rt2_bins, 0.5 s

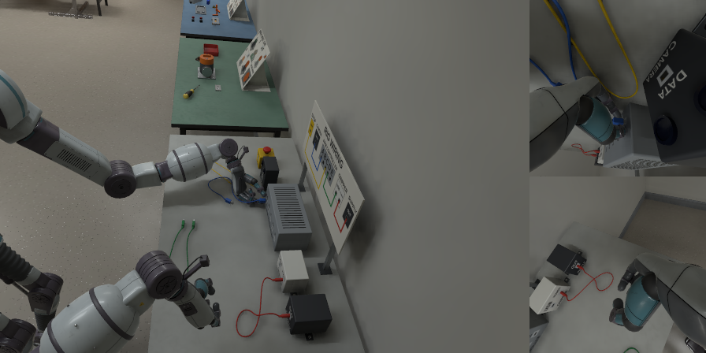R 791 -98 970, 22 70 -67, 42 -69 -58, 8, tips 24 38 133, 26 79 136, 9 54 92. L 886 459 846, 86 -50 -9, 23 22 95, 7, tips 21 -38 153, 24 -76 154, 9 -54 92. Base. Camera 858 -610 1885, 2 76 -65, 99 9 14

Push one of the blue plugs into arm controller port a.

0 128 128 128 128 128 128 238 128 128 128 128 128 128 128 128 128 124 128 128 160 116 117 230 128 127 128 128 126 128 128 128 128 128 128 128
